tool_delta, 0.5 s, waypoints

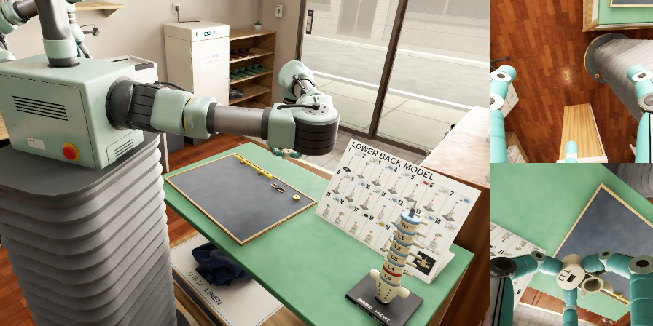R 146 491 924, -1 100 0, -68 -1 73, 29, tips 0 -21 131, 21 10 133, -21 10 133. L -578 324 1207, 0 100 0, 94 0 -34, 142, tips 0 82 147, 71 -41 147, -71 -41 147. Base. Camera 778, 2 49 87, 100 -3 0

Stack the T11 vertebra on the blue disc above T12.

R481345429500500583485t500504498i488497494m512496494 L500500500 B500500500
